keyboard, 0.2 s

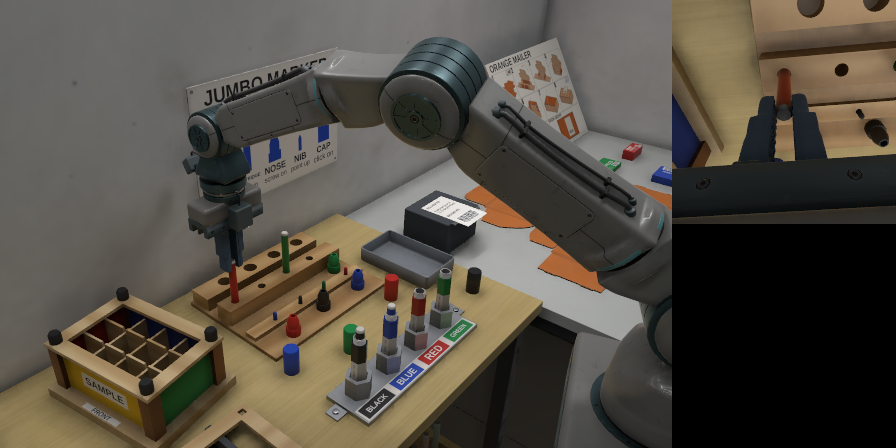R -170 541 837, 0 100 0, 67 0 75, 12. Camera 652, 0 49 87, 100 0 0

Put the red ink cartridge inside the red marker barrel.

> r17 x2
